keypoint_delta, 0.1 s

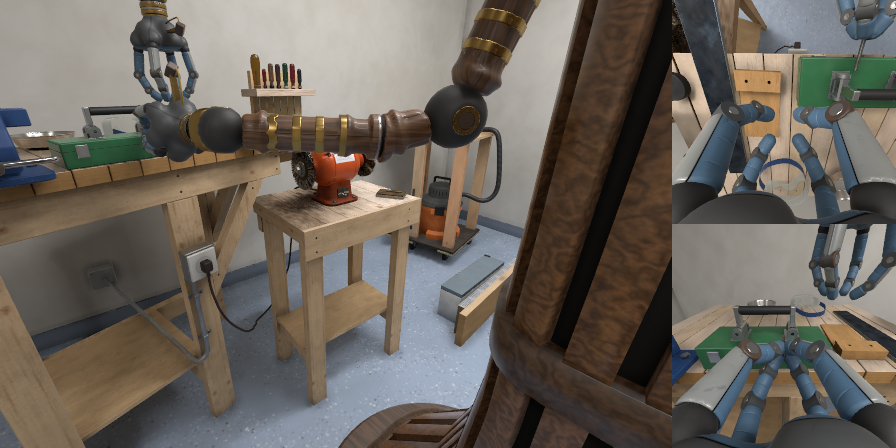R -422 70 746, -78 4 62, 46 71 54, 1, tips 0 -9 179, 9 0 179, 1 11 179, -11 -1 179. L -454 -1 927, 0 100 0, 13 0 -99, 44, tips 0 31 179, 32 0 179, 0 -32 179, -31 0 179. Base. Camera 1123, 0 39 92, 100 1 0

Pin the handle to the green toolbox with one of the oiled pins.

R507501511502501504498495499t502507496i491501495m498486492r515500491 L500500500499500505500500496t500500500i500500500m500500500r500500500 B500500500
